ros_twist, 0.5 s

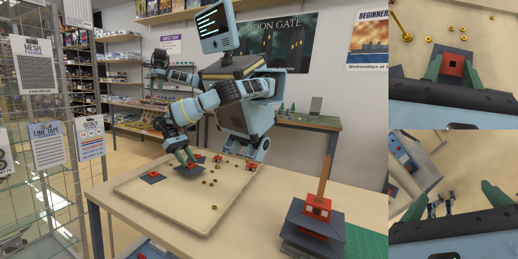R 438 -278 314, 17 0 -98, 0 -100 -1, 110. L 541 246 50, -16 75 -64, 98 21 0, 45. Base. Camera 976 865 386, -58 -78 -25, -81 59 3

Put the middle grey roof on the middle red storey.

right_twist: {linear: {x: 0.000, y: 0.000, z: 0.000}, angular: {x: 0.00, y: 0.00, z: 0.00}}
right_gripper: {position: 0.110}
left_twist: {linear: {x: 0.004, y: 0.164, z: 0.121}, angular: {x: 0.00, y: 0.01, z: 0.04}}
left_gripper: {position: 0.035}
cmd_vel: {linear: {x: 0.000, y: 0.000}, angular: {z: 0.000}}
